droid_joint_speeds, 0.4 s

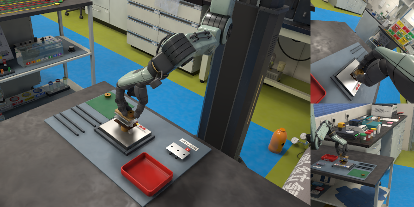R joints -18 12 90 -37 -100 83, 578 35 115, 0 0 -100, 31 -95 0, 16, tips 19 38 149, 31 73 150, 8 73 150, -13 48 76. Torso joints 762. Base. Camera 1066 585 641, -61 -57 -56, -71 70 8

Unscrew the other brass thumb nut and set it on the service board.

[0.15, -0.33, 0.42, 0.30, 0.69, -1.18, 0.99, 0.001, 0.002, -0.002, 0.000, -0.003, -0.001, -0.001, -0.003, -0.002, 0.000, 0.003, -0.012, 0.000, 0.000, 0.000, 0.000]
